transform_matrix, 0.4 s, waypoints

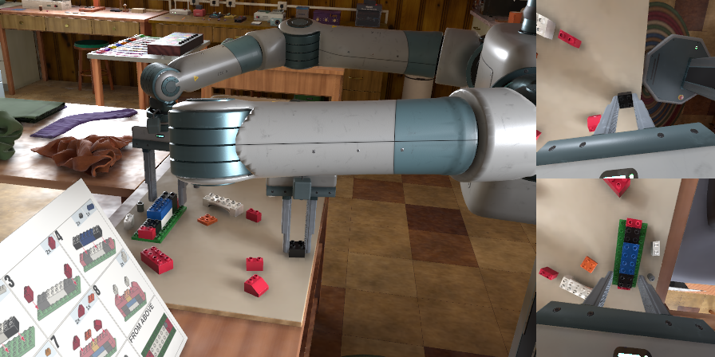R 734 0 55, 0 0 -100, 100 7 0, 58. L 422 72 32, 0 0 -100, -96 -27 0, 31. Base. Camera 254 974 580, 23 -89 -41, -96 -26 3
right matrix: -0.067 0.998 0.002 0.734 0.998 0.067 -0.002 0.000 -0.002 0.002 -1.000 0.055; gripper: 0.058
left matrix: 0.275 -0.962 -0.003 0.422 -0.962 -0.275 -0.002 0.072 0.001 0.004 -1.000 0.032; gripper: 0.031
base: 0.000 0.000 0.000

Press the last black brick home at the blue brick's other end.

right matrix: -0.068 0.998 0.005 0.734 0.998 0.068 -0.002 0.000 -0.002 0.005 -1.000 0.065
left matrix: 0.275 -0.962 -0.003 0.428 -0.962 -0.275 -0.002 0.073 0.001 0.003 -1.000 0.056; gripper: 0.000
